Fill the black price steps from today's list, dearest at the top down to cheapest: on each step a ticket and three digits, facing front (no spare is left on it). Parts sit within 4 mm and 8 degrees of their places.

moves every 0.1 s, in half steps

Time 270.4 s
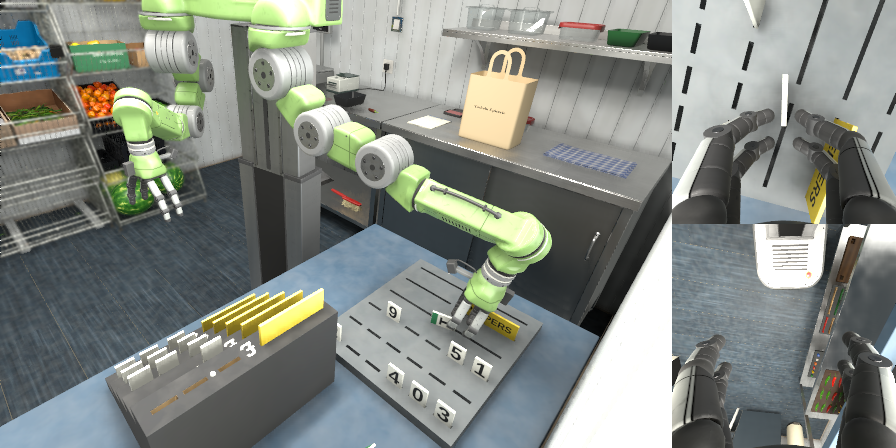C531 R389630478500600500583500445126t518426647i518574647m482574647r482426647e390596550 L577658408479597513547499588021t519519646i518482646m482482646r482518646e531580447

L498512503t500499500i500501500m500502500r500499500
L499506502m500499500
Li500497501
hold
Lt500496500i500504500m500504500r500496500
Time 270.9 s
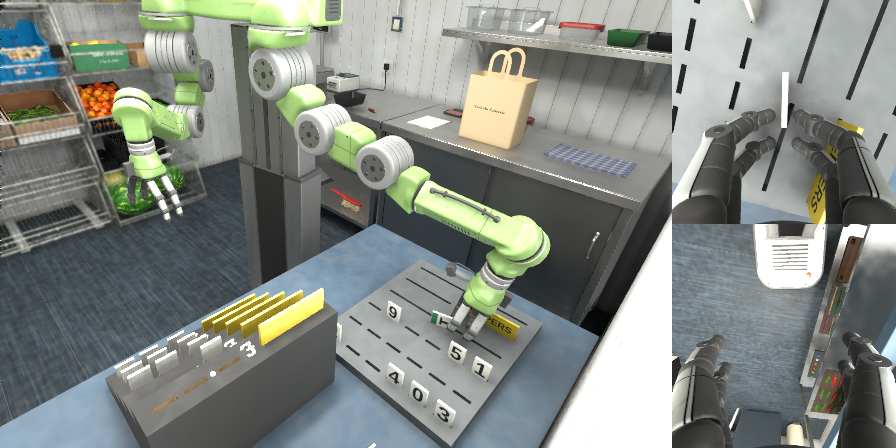C531 R389630478500600500583500445126t518426647i518574647m482574647r482426647e390596550 L578659408479597513547499588019t519518646i518482646m482483646r482517646e531581446

hold
Lt500495500
Lt500495500i500504500m500504500r500496500
Lt500496500i500504500m500504500r500496500
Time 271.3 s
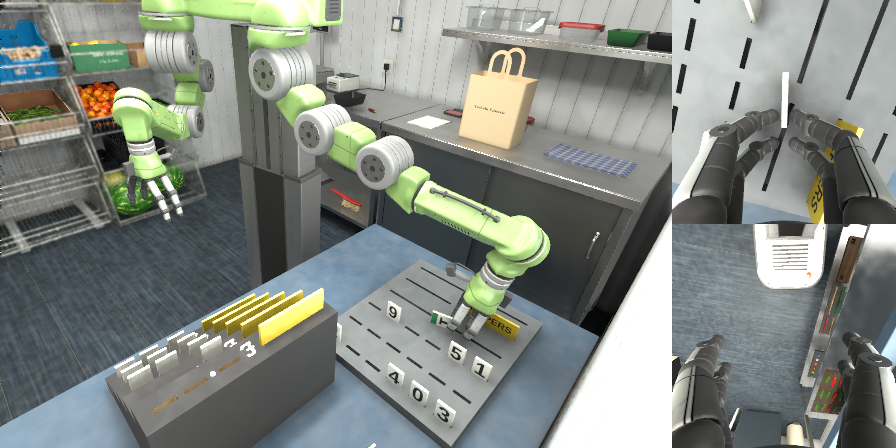C531 R389630478500600500583500445126t518426647i518574647m482574647r482426647e390596550 L578659408479597513547499588010t519513646i518487646m482487646r482513646e531581446

Lt500495500i500504500m500504500r500496500
Lt500495500i500504500m500504500r500495500
Lt500495500i500504500m500504500r500496500
Lt500501500i500499500m500504500r500495500
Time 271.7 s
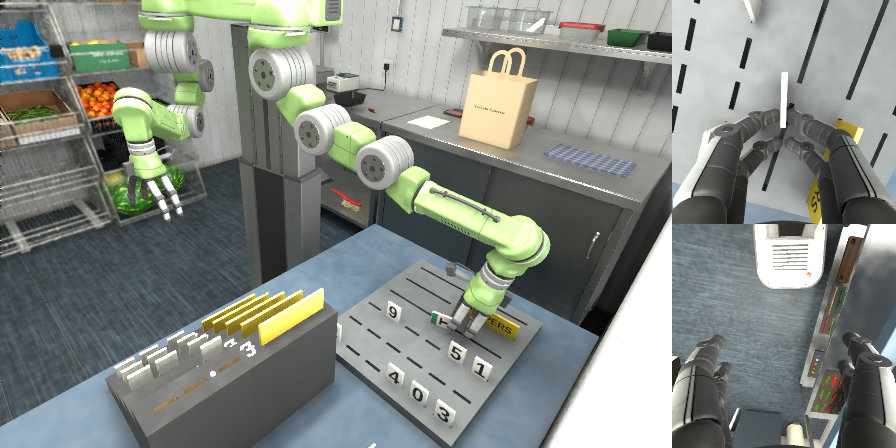C531 R389630478500600500583500445126t518426647i518574647m482574647r482426647e390596550 L578659408479597513547499588003t519508647i518489647m482492646r482508646e531581446

Lm500504500r500496500
Lt500493497i500510496m500507497r500493497
Lt500485493i500520491m500516491r500484491
Lt500480490i500527486m500524485r500476485
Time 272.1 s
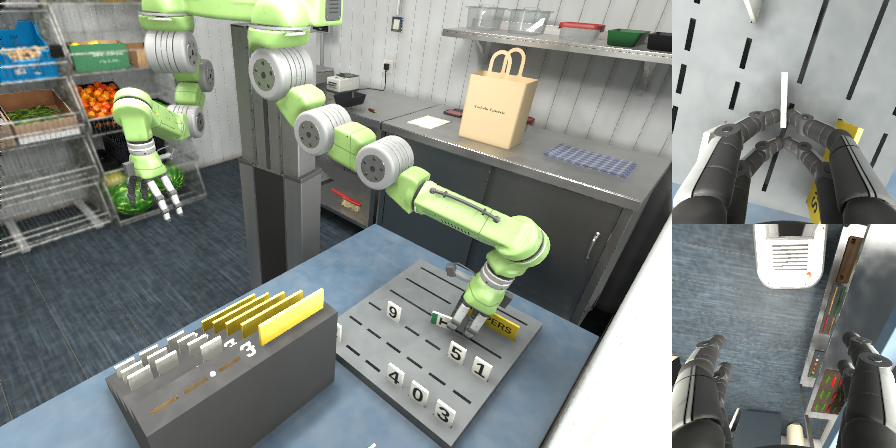C531 R389630478500600500583500445126t518426647i518574647m482574647r482426647e390596550 L578659408479597513547499588001t519507646i518490646m482494646r482506646e531581446

hold
Li500526486m500522487
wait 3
L498494503
L498488503
